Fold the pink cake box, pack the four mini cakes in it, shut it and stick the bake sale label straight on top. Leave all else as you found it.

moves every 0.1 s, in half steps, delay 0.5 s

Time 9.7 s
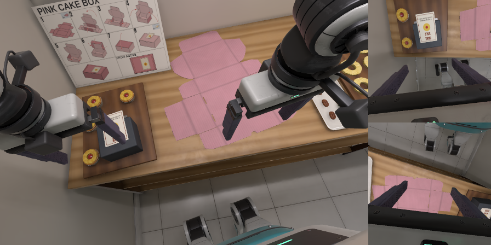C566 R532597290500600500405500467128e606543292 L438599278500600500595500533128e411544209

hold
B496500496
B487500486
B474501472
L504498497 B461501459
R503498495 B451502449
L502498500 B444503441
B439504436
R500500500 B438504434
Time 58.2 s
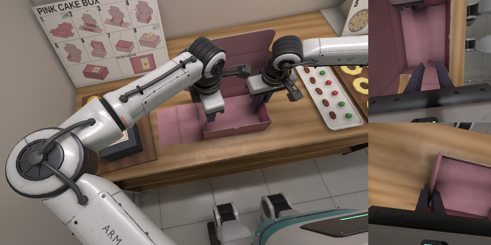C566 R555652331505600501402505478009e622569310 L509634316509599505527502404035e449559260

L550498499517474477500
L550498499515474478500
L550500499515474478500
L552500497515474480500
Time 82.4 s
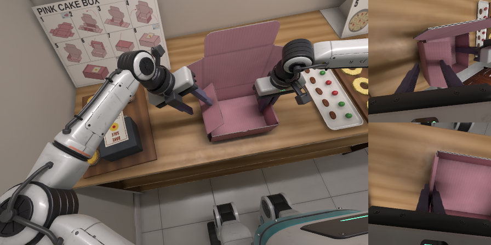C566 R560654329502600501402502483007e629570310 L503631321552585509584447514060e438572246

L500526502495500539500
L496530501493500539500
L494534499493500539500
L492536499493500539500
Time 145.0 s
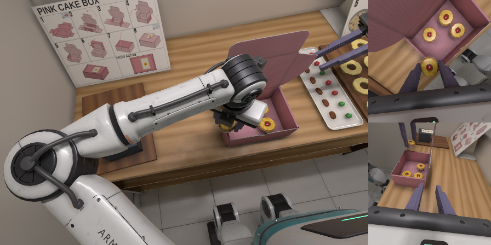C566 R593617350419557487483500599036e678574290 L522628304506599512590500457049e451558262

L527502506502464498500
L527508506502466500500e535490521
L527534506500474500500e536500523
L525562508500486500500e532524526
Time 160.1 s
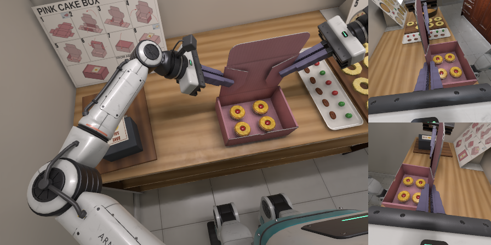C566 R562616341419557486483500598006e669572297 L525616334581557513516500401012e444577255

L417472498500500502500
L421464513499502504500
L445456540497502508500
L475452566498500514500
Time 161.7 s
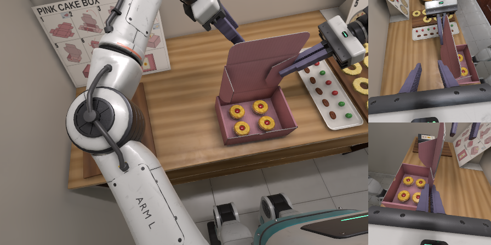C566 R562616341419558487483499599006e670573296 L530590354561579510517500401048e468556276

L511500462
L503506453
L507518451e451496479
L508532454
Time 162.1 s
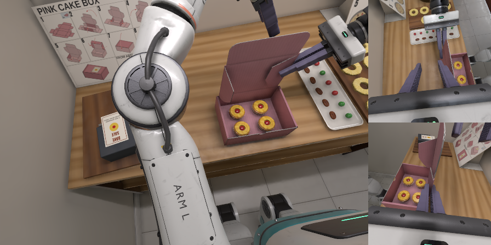C566 R562616341419558487483499599006e670572297 L550585353550586508517500401048e485548281

R499500504 L505544465
L503550475
L503550477
L504546469
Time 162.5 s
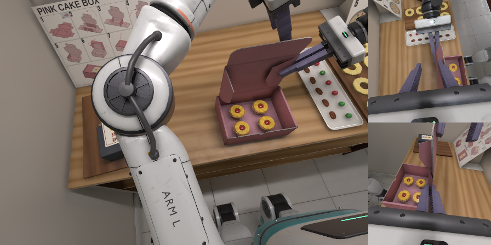C566 R562616340419558486483499598006e670572296 L553585345549587509517501401048e481546279

L504534469
L504518483
R500500502498500500500
hold
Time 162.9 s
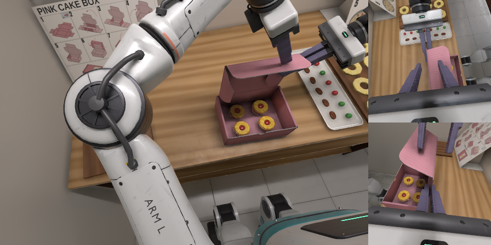C566 R562616340419558486483499599006e670573296 L555594338550586509517500401048e473548276

hold
R501500504500502502540
R501500504500502502540
R501500504498502500540
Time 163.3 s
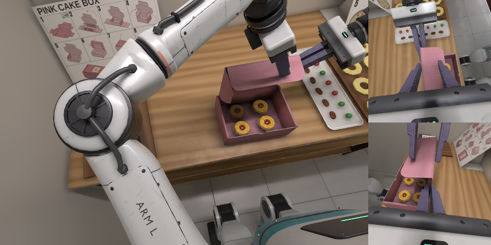C566 R562616340420558486482499598006e670573296 L555599333550586509517500401049e469550274

R501500504498502500540
R498500500500502500540
R500500500500500500540
R500500500500500500540
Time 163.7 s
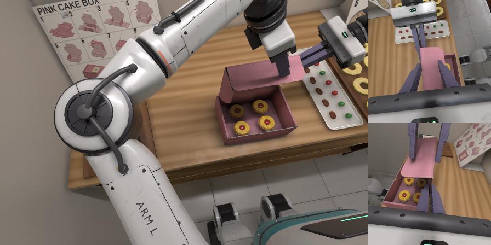C566 R562616340419557486482499598006e669573297 L555599333549586509517500401049e469550274

R500500500500500500540
R500500500500500500540
R500500500500500500524
hold
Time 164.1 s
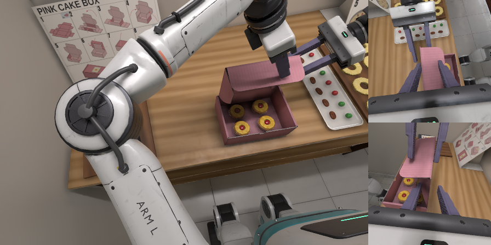C566 R562616341419557486483500599046e669573297 L555599333549587508517500401049e469550274

hold
hold
hold
R524500501
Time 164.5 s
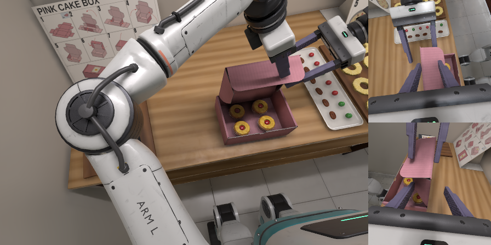C566 R562616341419557486483500598086e669573297 L555599333549587508517500401049e470550275

R569500500500500498500
R587508488501500490500e545488463
R574522463505500477500e541474464
R546536441505500465500
R526546426505500461500
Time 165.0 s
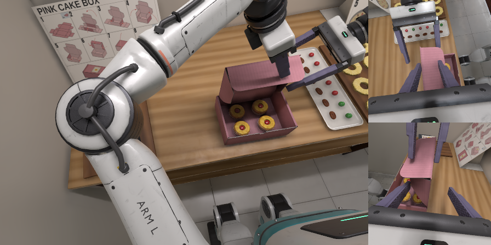C566 R562616340419557486483500598110e669573297 L555599333549587508517500401049e470550275

R500554431505500463500
R471562450505500463500
R464552471504498471500
R480524489502498486500
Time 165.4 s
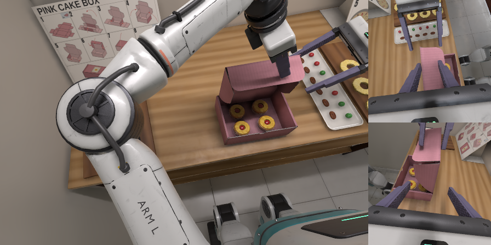C566 R578618337424564487483499599110e678570290 L555599333549587508517500401049e470550275

hold
R502500500
hold
R498508502500502500500
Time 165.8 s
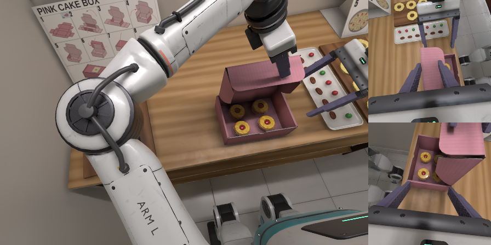C566 R577631322448585491483500599110e675564291 L555599333549587508517500401049e470550275

R497520507500504500500
R497526507500504500500 L501512482506500501500
R499522504 L507532447514502502500e462490471
R500514500e500498500 L508544430519504503500
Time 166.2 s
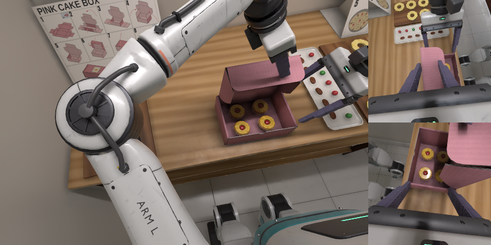C566 R576633322451587492483500598110e674564292 L555599333549587508517500401049e469550275

L506544443519504503500
L504542459516502502500
L503542465514500502500
L503548467517500504500
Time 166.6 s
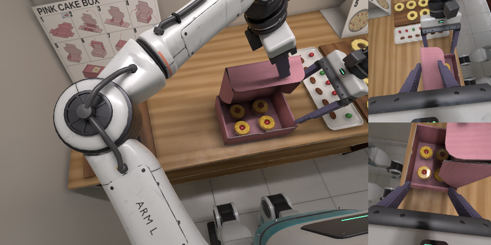C566 R575636323451587493485500599110e674565293 L556600332549587510517502401048e468550274

L504562469521500505497
L502562473521500503496
L503552479514500502509e503502504
R500510500 L502540488506500501500
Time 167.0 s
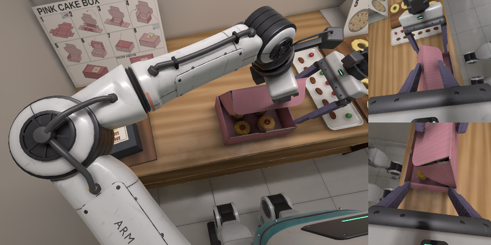C566 R575637323450586492485500599110e674564293 L557609319548585521514516402049e460548267

L501530492
L501522492494500501500
L501514492486500500500
L501510490480500499500
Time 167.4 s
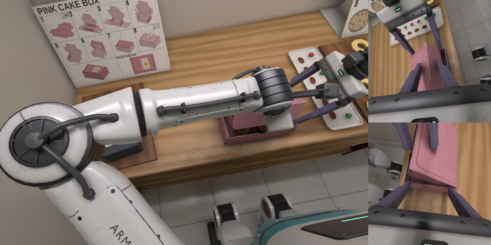C566 R575637323450586492485500599110e674565293 L558621312546582534514531406046e458548265

L501510490475500497500
L502514488473500496500
L502520486471500496500
L502524488473500496500
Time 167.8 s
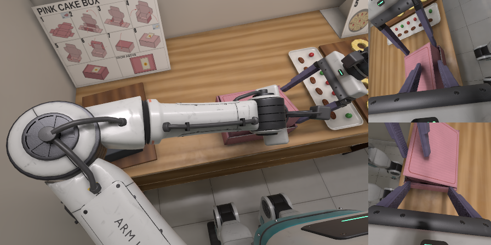C566 R575637323450586492485500599110e674564293 L559627309546582535514533407049e459550267

L501524494479500497500e508518511
L502520500488500498500e505512507
R500510500 L500514502
L500508502
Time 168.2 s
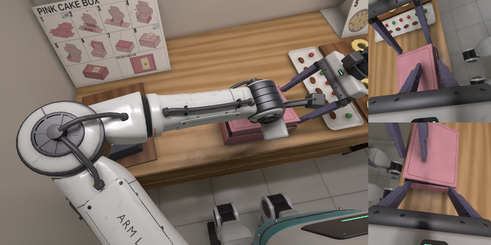C566 R575637323450586492485500599110e674564293 L559630306547586521514516402048e459552268

hold
hold
hold
R497468505500500502500 L480464503501496504484
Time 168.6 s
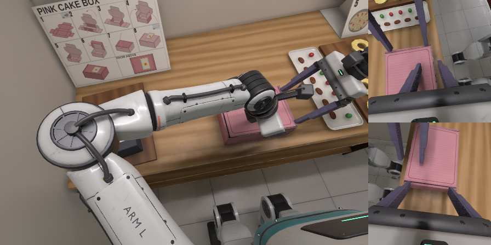C566 R575637323450586492485500599110e674565293 L560634305550587507514500401048e460557270

R488428512501500504500 L460432506503490510500
R461418524499500510500 L449436507506482517500
R436434533498500514500 L445462508507476523500e500440474
R419452544498500516500 L439484515508474527500e507444479
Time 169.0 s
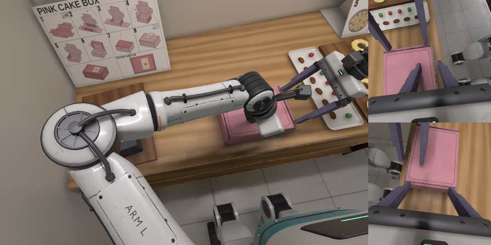C566 R575637323450586492485500599110e674565293 L560635305550586507515500401048e460558270

R419462544498500516500 L436494515508474527500e510454482
R449478525500500512500 L433498514508474527500e510460486
R483492508 L436498515508474527500e515464492
L437498515508474527500e517466494
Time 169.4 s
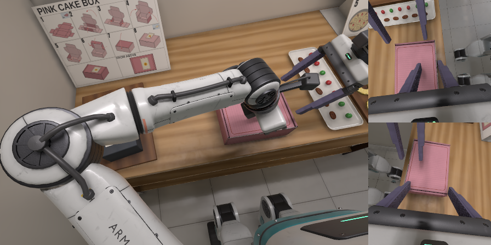C566 R569624326445583492485500599110e672562294 L551624306540590515524505403048e457550265

L436498515508474525500e519470493
L434498516510474525500e522472497
L434500516510474527500e525474503
L436500515508474527500e529478506
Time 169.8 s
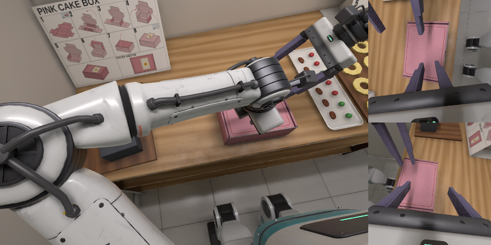C566 R556617333438578490485500599110e662562300 L535622309515595527543519412032e459538260

L436498515508474527500e529482508
L434498516508474527500e532484510
L434498516510474527500
L436498515510474527500
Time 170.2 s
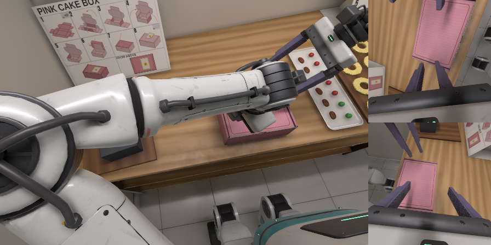C566 R556617333438578491485500599110e662562300 L522622312494594534553532421032e462533259

L436498515508474525500
L436498515508474525500e520514525
L436498515510474527500e514526530
L434500516510474527500e508536531
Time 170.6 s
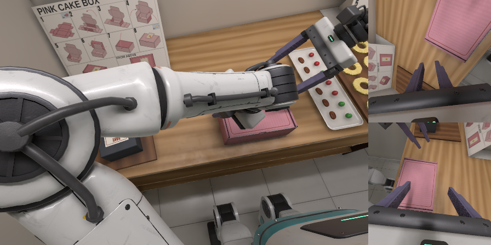C566 R556617333438578491485499599110e662562300 L508622315468588535559547435032e468529261

L434500516508474527500e510534529
L436498515508474525500
L436498515510474527500
L435498513510474527500
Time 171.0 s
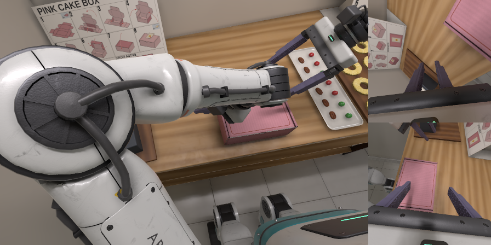C566 R556617333438578491485499599110e662562300 L494621318445577532560563450032e474530265

L435498513510474525500
L435502513510474525500
L435506511508474527500
L437512509508474527500
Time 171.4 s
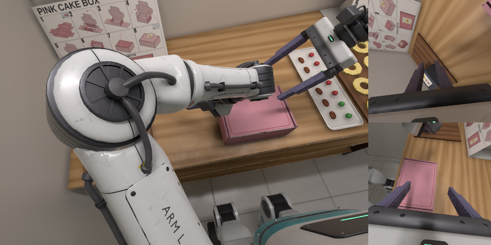C566 R556617333438578491485499599110e662562300 L479621322426563523555577467032e476536271

L438520507510476525500e524548527
L440528503510476525500e516564526
L443534500510474527500e503586522
L447540495510474525500e503598520
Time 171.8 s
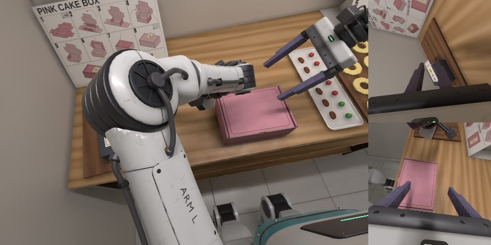C566 R556617333438578491485499599110e662562300 L465621324412546510544588482032e480542277

L453540495507478523500e504594512
L471526496504488516500e503564506
Le496526501
hold
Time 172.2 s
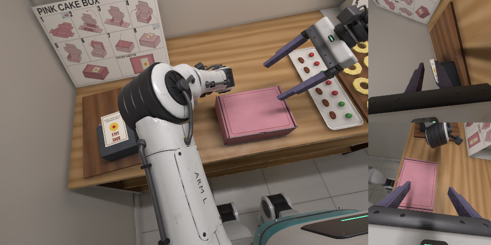C566 R556617333438578491485499599110e662562300 L451626325404527494527596495032e485554283

hold
R500502500500500500460 L486502498
R500502500500500500460 L467504495
R500500500500500500460 L452508491e462506489
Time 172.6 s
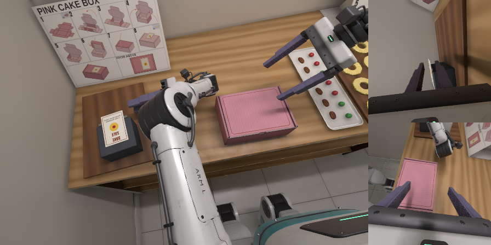C566 R556617333438578491485500599110e662562300 L443633324403514481513599502032e485573286

L448508489
R500500500500500500460 L456508492
R500500500500500500460e500498500 L469504494e477506491
R500500500500500500460e498494500 L483502496
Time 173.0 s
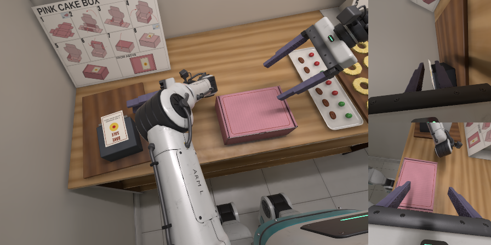C566 R556617333438578491485499599110e662562300 L440633323403514482514599502032e482573285

R500500500500500500460
R500500500500500500460
R500500500500500500470
R500500500
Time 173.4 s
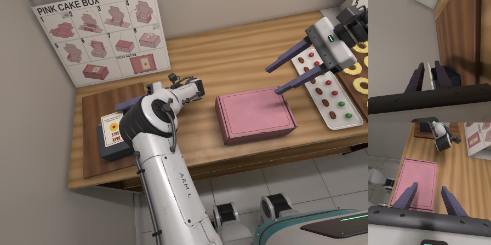C566 R556617333438578491485499599070e662562300 L431634322403514482514599502032e477574283

hold
hold
hold
L500500500500498500468
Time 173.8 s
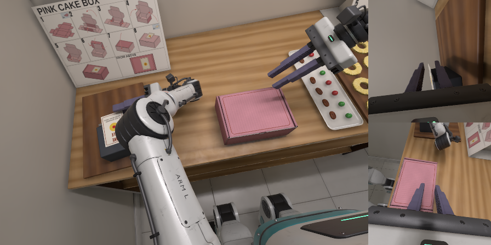C566 R556617333438578491485499599030e662561300 L430634321403514482514599502032e475575282

hold
L500500500500500500500
hold
hold
hold
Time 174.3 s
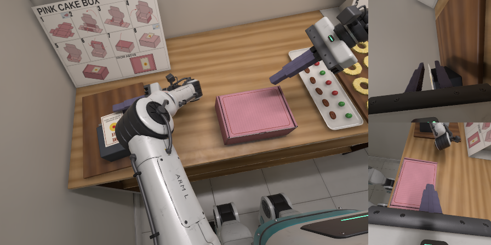C566 R556617333438578491485499599000e662561300 L430634321403514482514599502032e475575282

L502490498
L501470496
L505456489
L506454485
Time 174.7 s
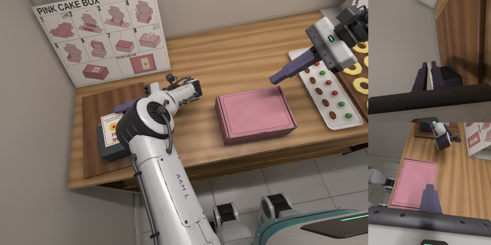C566 R556617333438578491485499599000e662561300 L430634321403514481514599502002e475575282

L505450481
L507440477e484446484
L503450495500508500500e492448487
L495476533502522502500
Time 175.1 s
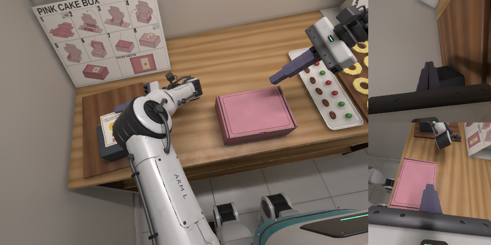C566 R556617334438578491485499599000e662561300 L430631321403514481514599502000e474573281

L490498560502534502500
L492502570502538500500e485500492
L500502571504538499500e476506487
L508502568504538499500e469514484
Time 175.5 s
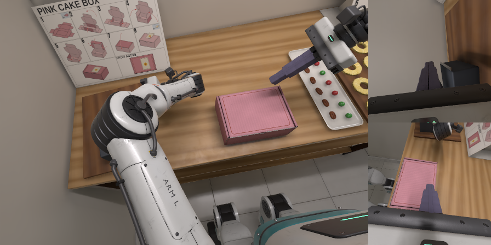C566 R556617333438578491485499599000e662561300 L431620317403514482514599503000e470563278

L514502567502538500500e467518482
L519500566502538502500e467520480
L525498565504540501500e469522482
L531500562504540499500e469522480
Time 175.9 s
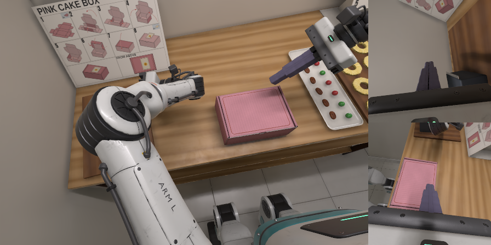C566 R556617334438578491485499599000e662561300 L430617328401514504514599501000e468558276

L537498559504538499500e469524478
L542500555502538502500e471524478
L546498552504540501500e470524476
L551498549504540499500e472520476
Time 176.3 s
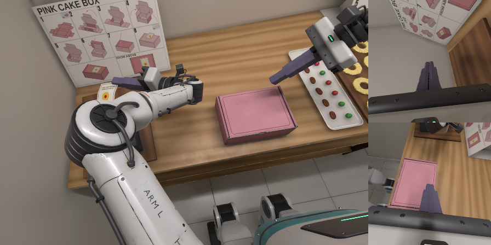C566 R556617333438578491485499599000e662561300 L433617344407513535514599499000e460563272

L557496542504538499500e477520479
L562496538504538501500e477518477
L565496533502540502500
L569496531502540502500
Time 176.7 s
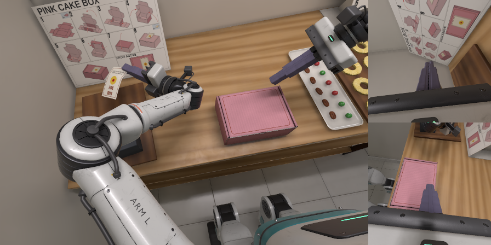C566 R556617333438578491485499599000e662561300 L440617355419512557513599498000e455567268

L572494524504538499500
L577496517504538499500e490494489
L578496511504538499500e486500484
L579496505504538499500e481512478
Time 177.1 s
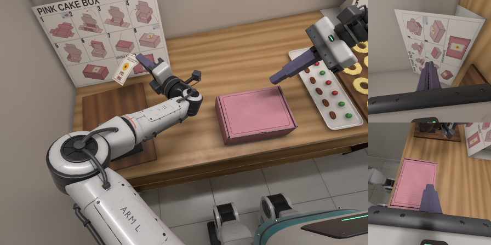C566 R556617333438578491485499599000e662561300 L452616365438510578512599497000e450572264

L561500501502530500500e486516484
L528498500
L506498499500504500500
L500500500500502500500
